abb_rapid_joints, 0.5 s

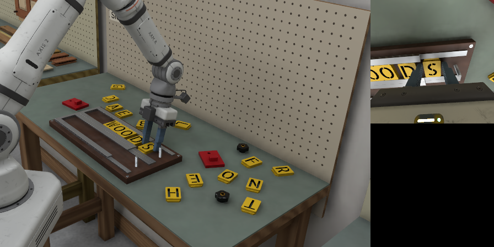R joints 42 34 110 0 49 0, 396 -301 36, -17 16 -97, -67 -74 0, 43. Torso joints 499. Base. Camera -721 -470 651, 90 6 -43, 9 -99 6
MoveAbsJ [42.0,34.0,110.0,0.3,49.5,0.1], vmax, fine, tool0;
g_MoveTo 42.8;
Set_torso [499.1];
Set_base [0.0,0.0,0.0];

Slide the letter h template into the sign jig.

MoveAbsJ [37.3,34.2,109.6,1.7,49.6,3.7], vmax, fine, tool0;
Set_base [0.3,0.0,0.0];
